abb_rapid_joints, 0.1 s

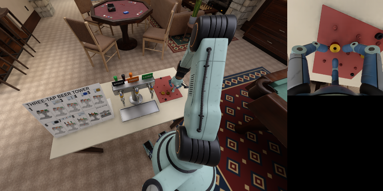R joints 39 40 107 12 27 -117, 346 -309 38, 0 0 -100, 39 92 0, 41, tips 0 -29 133, 25 14 133, -24 14 132. Torso joints 267. Base. Camera 33 176 741, 46 -26 -85, -49 -87 0
MoveAbsJ [39.3,40.0,107.2,11.9,26.8,-116.8], vmax, fine, tool0;
g_MoveTo 40.9;
Set_thumb [0.0,-28.7,132.8];
Set_index [24.7,14.1,132.5];
Set_middle [-24.2,14.4,132.2];
Set_torso [267.0];
Set_base [0.0,0.0,0.0];

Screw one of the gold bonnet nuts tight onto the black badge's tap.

MoveAbsJ [38.8,42.2,106.7,11.5,24.9,-116.1], vmax, fine, tool0;
g_MoveTo 41.0;
Set_thumb [0.0,-29.0,132.8];
Set_index [24.5,14.3,132.4];
Set_middle [-24.3,14.5,132.1];
